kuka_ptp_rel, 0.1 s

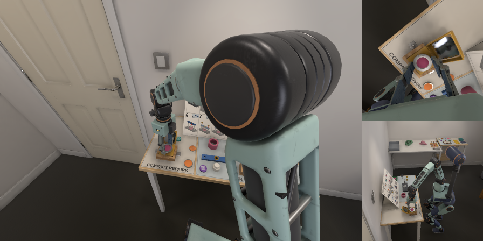R joints -51 23 -2 100 1 57 146, 344 368 57, 0 0 -100, 99 -13 0, 58. Torso joints 225. Base. Camera 0 164 552, 72 27 -64, 34 -94 0

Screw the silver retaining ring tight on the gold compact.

GRIP(45.9)
